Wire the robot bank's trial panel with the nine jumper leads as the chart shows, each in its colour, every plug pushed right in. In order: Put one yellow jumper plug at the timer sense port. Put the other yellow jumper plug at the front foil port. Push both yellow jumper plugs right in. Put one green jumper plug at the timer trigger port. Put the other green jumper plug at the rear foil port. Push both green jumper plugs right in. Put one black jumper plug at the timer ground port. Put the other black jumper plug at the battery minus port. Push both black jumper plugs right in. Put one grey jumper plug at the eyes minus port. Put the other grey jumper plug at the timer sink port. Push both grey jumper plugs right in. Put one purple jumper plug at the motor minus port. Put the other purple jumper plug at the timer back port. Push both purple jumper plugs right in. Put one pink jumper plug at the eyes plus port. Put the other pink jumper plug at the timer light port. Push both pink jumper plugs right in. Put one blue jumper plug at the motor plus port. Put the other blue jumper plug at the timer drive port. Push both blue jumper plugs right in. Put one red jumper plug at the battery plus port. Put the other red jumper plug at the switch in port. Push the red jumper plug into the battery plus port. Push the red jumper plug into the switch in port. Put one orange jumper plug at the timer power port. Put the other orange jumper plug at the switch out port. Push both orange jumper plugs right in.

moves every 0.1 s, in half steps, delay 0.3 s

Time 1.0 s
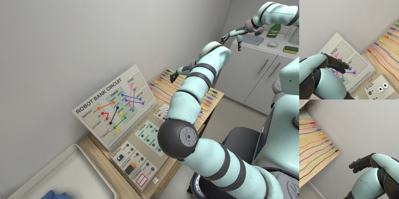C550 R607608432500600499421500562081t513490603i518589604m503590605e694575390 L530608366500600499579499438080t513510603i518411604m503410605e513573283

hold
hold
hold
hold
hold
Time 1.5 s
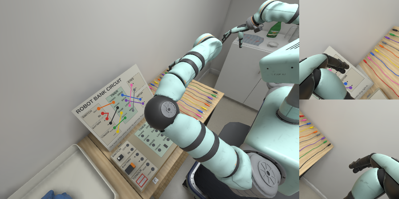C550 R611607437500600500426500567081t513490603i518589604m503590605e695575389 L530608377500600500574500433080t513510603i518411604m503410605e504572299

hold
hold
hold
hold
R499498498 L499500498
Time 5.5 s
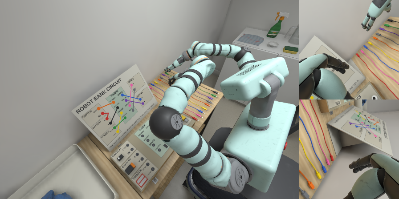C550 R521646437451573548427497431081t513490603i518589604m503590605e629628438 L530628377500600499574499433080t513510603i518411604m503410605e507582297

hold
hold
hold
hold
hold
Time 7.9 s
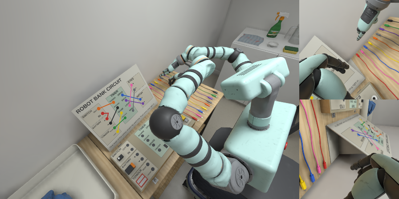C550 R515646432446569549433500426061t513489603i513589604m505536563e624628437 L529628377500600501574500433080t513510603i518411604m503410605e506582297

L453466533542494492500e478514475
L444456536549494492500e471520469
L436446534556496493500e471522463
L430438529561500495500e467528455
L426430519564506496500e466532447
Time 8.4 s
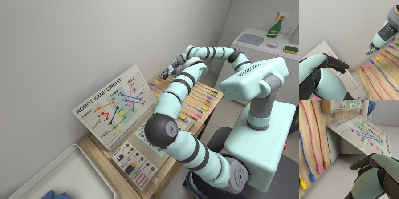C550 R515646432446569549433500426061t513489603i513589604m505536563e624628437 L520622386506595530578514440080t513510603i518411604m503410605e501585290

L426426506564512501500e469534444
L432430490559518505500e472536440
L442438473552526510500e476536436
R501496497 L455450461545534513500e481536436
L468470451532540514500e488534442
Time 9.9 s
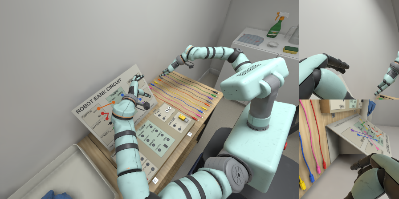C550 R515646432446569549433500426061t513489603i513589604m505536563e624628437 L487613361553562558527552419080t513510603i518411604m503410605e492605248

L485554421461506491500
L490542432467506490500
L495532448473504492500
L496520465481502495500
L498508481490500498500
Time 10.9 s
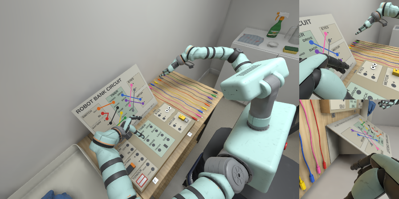C550 R515646432446569549433500426061t513489603i513589604m505536563e624628437 L480639327567573513518500402080t513510603i518411604m503410605e495611238

Li499500500m500508500
Li497500500m500529494
Li496500500m501546476
Li496500500m502541464
Lm503522468
hold
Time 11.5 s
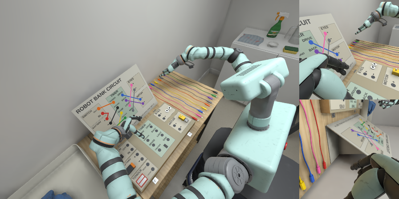C550 R515646432446569549433500426061t513489603i513589604m505536563e624628437 L480639327567573512518500402077t513510603i516411604m503431602e495611238

hold
Lm500500495
Rt500504501i500497501 L505498502t500497501i500504501
R500500500t500509501i500491501 L511500510t500491501i500510501m500500498
R498504501t500512501i500489501 L519504524499500498500t500489501i500512500
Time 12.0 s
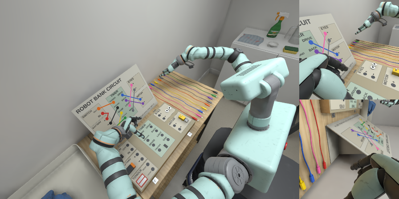C550 R515646432446569549433500426061t513489603i513589604m505536563e624628437 L480639327567573512518500402060t513511603i513412604m505463566e495611238

R495510504t500513500i500488500 L533508545t500488500i500509499
R490514507t500512500i500488500 L544512561497498499500t500489500i500509500
R488516507t500512500i500487500 L554514574497498497500t500488500i500512500
R488520507503500501500t500513500i500487500 L559516581498498496500t500488500i500512500
R488520507t500511500i500488500 L560518583498498496500t500490500i500511500
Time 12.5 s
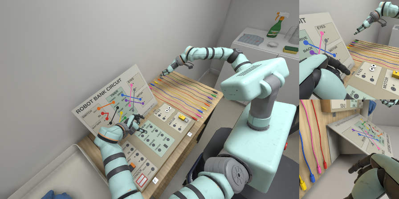C550 R513648433446569549433500426039t513504605i513575605m505536563e622630437 L485641334568573512518499402040t513497605i513426605m505463563e493609243

R488518507t500509500i500495500 L560518583498498496500t500491500i500505500e484476574
R487518506t500502500i500495500 L560518583498498496500t500495500i500503500
R486520508t500503500 L560518583499498498500t500498499i500506499m500500499
R486520508t500502499i500496499m500500499 L560518583499496498500t500499500i500503500m500501500
R486518508t499500500i499500500 L561518585498496496500t500498500i500502500m500501500e502482595
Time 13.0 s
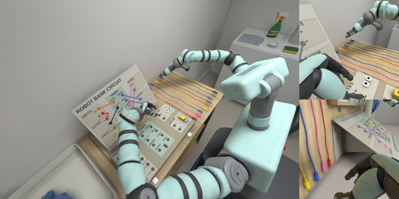C550 R510653435446568549433500426016t513519605i513559605m505536563e620632437 L499646355570571510518495402018t513483605i513441606m505463563e490604256

R487518506t500502500i500499500 L561518585498498496500t500493499i501505499m500500499e513476604
R487520506t500506499i500495499m500500499 L559520581499498498500t500498500i500499500m500499500e521478602
R487522506t500501500i500501500 L554522573499496498500e522488595
R487526506i500502500m500500501 L543528560499496498500m500500501e518502582
R490528507 L531532541
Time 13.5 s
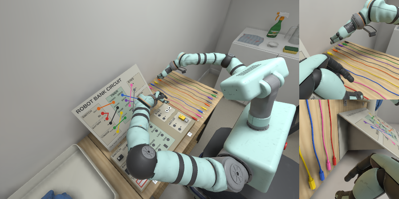C550 R505660438446568549433500426013t513521604i513556605m505536562e616636437 L515652378572569509519492402011t513478604i513445605m505464562e490598281

R492530506 L519532524500498500500
R493522503i499500500 L508522509
R497512499 L503514501
hold
R501498497 L501498497
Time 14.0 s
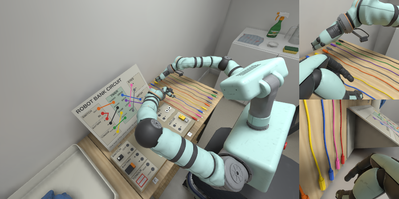C550 R501669440446568549433500426011t513523604i513556605m505536562e612642436 L525661393573568509521490403012t513478604i513444605m505463563e494599299

hold
hold
hold
hold
L502494495
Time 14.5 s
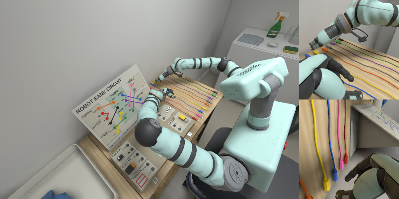C550 R501670441446568549433500426011t513522604i513556605m505536562e612642436 L525662393573568509521490403012t513478604i513444605m505463563e493599300

hold
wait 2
R500506500500498500500
R498514501
R497522503
R496528506
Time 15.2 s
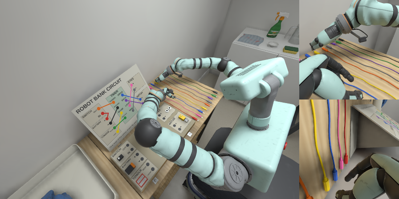C550 R501670440446568549433500426011t513522604i513556605m505536562e612642436 L525662393573568509521490403012t513478604i513444605m505463563e493599299

R497526503
R500520500
R501512497
R501508497
hold
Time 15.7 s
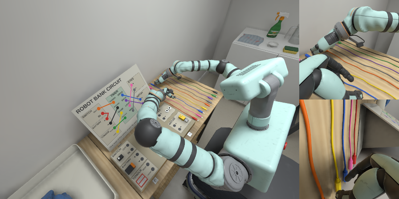C550 R500677442445568549434500425011t513522604i513556605m505536562e611647435 L525662393573568509521490403012t513478604i513444605m505463563e493599299

hold
Rt501500500
hold
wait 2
Rt502500500
Ri501500501
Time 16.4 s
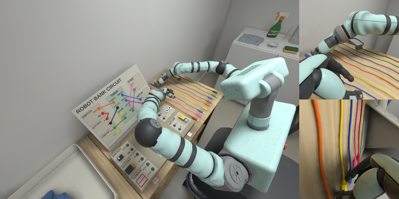C550 R500679442445568549434500425012t512522604i513556605m505536562e611648435 L525662393573568509521490403012t513478604i513444605m505463563e493599299

Rt501503500i500498500
Rt501505500i501495500
Ri500494500
Rt501505500
R502498499t500504500i501493500
Rt500504500i501492499
Rt500504500i501491499
Rt500501499i501494498
Rt501506498i502491497m500500499
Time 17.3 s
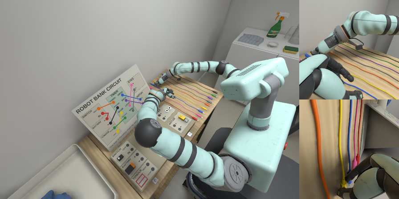C550 R500679442445568549434500425004t513528604i513552606m505536562e611648435 L525662392573568509521490403012t513478604i513444605m505463563e493599299

Rt501511496i502487495m500500497
Rt501513496i502486495
Rm500500497
Rt502512496m500500497
hold
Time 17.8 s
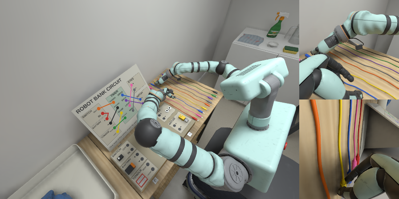C550 R500679442445568549434500425001t513529604i513549606m505536561e611648435 L525662392573568509521490403012t513478604i513444605m505463563e493599299

Rm500500497
hold
R504494498
R505484498m500500498
R509464496494504501500t501510497i502489496m500500498
R513444494487508501500t501506498i501492497m500500498e505470502
R515428495481514502500t501505498i501494498m500501499e508460503
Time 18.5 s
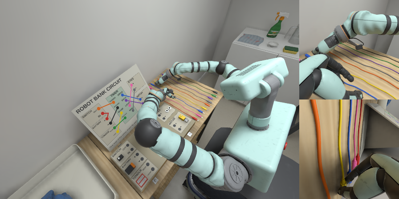C550 R500679442445568549434500425000t513530604i513548606m505537556e611648435 L525662393573568509521490403012t513478604i513444605m505463563e493599299

R520418496475518502500t501506498m500501500
R522416499472520501500m500500501
R522414499472520501500t501508498i501493498
R522414499470520502500t501507498i501494498
R523414497470520502500
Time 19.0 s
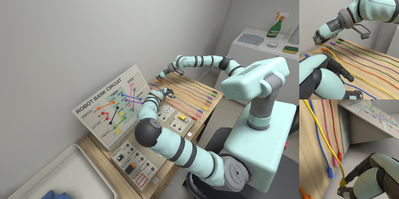C550 R503664441449574544427489433002t513528604i513548606m505538554e615639436 L525662392573568509521490403012t513478604i513444605m505463563e493599299

R524416496470522502500
R525420493471522504500
R527422492473520503500
R527422492472520501500e515460494
R526422491470520502500
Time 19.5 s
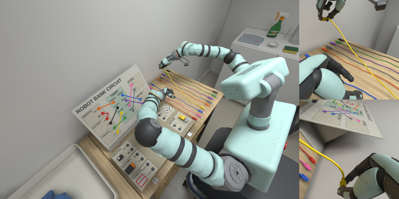C550 R510639441456584530415470457002t513529604i513549606m505537555e620626436 L525662393573568509521490403012t513478604i513444605m505463563e493599299

R528424490470522502500m500500501
R530426489470522502500
R533430486470520502500
R535438480470520502500
R538442477473522503500
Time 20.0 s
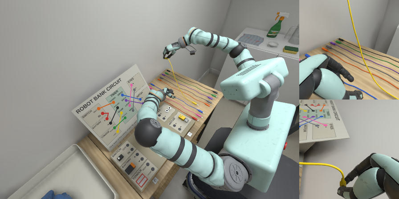C550 R518619439458590514410460485002t513529604i513549606m505537555e625615434 L525662393573568509521490403012t513478604i513444605m505463563e493599299

R539446474473522503500t501507498i501492498
R540448472470520502500t501509497i501491497m500500499
R541456469472518501500t501510497i502490497m500500498
R543464468474518500500t501511496i502489496
R542470466475518502500t501512496i502488496m500501498
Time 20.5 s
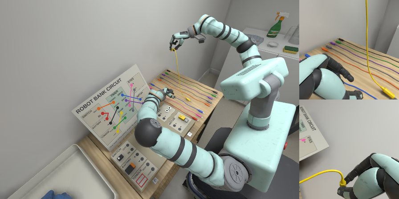C550 R528603433457590498411458515002t513529604i513549606m505537556e633608432 L525662393573568509521490403012t513478604i513444605m505463563e493599299

R539476465477516501500t501513496i502487495
R531484471483512501500
R520488480489508500500e513492494
Rt502511497i502489497e505492496
R503496497t501507498i501493498
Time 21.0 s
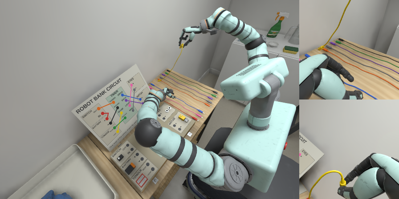C550 R538596425454587485416462538001t513529604i513548606m505538553e641605430 L525662393573568509521490403012t513478604i513444605m505463563e493599299

Rt501506498i501494498m500499501
hold
Rm500499502
hold
hold
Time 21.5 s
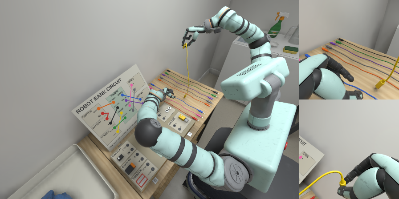C550 R541595423453587482417464543002t513529604i514549606m505538553e644603429 L525662393573568509521490403012t513478604i513444605m505463563e493599299

R500496496498500501500
hold
R501498497500500500500
hold
R501496497
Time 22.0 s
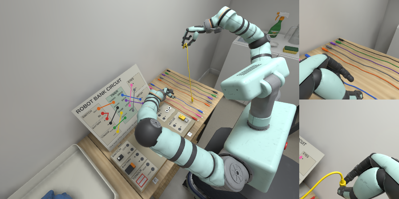C550 R540595422453586481417464543002t513529604i514549606m505537555e644604429 L525662393573568509521490403012t513478604i513444605m505463563e493599299

hold
hold
hold
hold
hold
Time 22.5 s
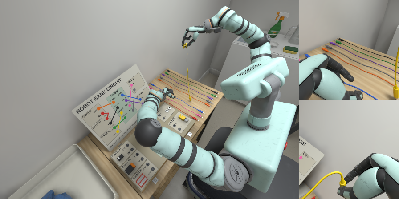C550 R541595423453586482417464543002t513529604i514549606m505537555e644604429 L525662393573568509521490403012t513478604i513444605m505463563e493599299

hold
hold
hold
hold
hold
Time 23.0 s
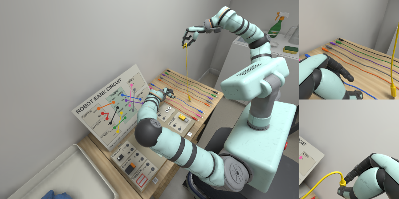C550 R540595423453586482417464543001t513529604i514549606m505537555e644604429 L525662393573568509521490403012t513478604i513444605m505463563e493599299

L511502500498504496500
L523510503496506491500
L538522507491510484500
L552532510489514479500
L559536511487514475500
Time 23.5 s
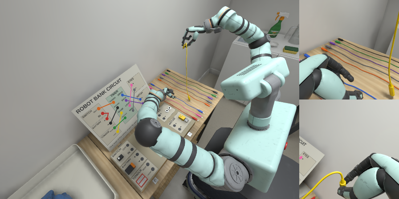C550 R541595422453586482417464543001t513529604i514549606m505537555e644604429 L526662393574567508520489403012t513478604i513444605m505463563e493600300

L561536510487514475500
L556528508489512481500
L547516503493508488500
L538506501497504493500
L530500498
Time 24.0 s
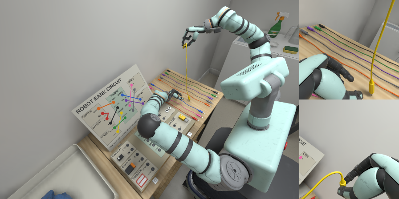C550 R540595423453586482417464543001t513529604i514549606m505537555e644604429 L540671396585551491505476403012t513478604i513444605m505463563e493610312

L518496496e507500512
L512496497e508494508
Rt502506498i500494498 Le504498505
hold
hold
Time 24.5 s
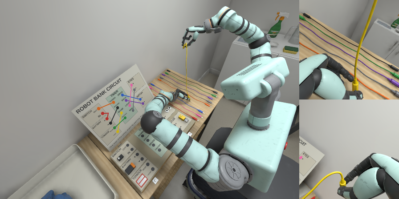C550 R541595423453586482417464543001t513529604i514549606m505537555e644604429 L550673396588545486499472404012t513478604i513444605m505463563e496613317

hold
hold
hold
hold
hold
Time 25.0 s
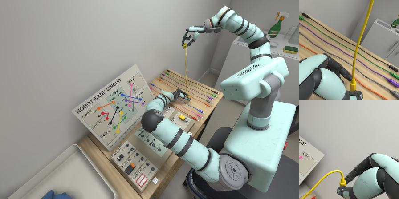C550 R541595423453586482417464543002t514529604i513549606m505537555e644604429 L551673396588545486499472404012t513478604i513444605m505463563e496612317

hold
L499498498
L497498499t500497500i500503500
L499498498t500495500i500505500
Lt500495500i500505500
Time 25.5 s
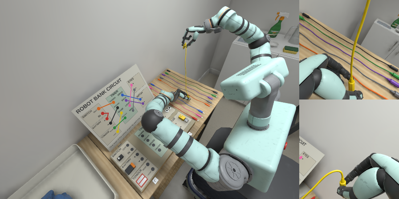C550 R541595423453586482417464543002t514529604i513549606m505537555e644604429 L551673396588545486499472404012t513478604i513444605m505463563e496612317

Lt499495500i500505500
Lt499496500i500505500
Rt500506498 Lt500496500i501505500
Lt500499499i500502499
Lt501495498i501506498m500500499
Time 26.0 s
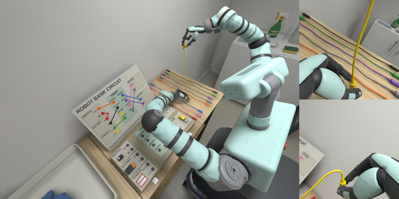C550 R541595423453586482417464543002t514529604i513549606m505537555e644604429 L550674397588545486499472404004t513473604i513449606m505464563e496613317

Lt501490496i501510496m500500497
Lt501488496i502511496
Lm500500497
Li502511496m500500497
Lt501493498i501507497
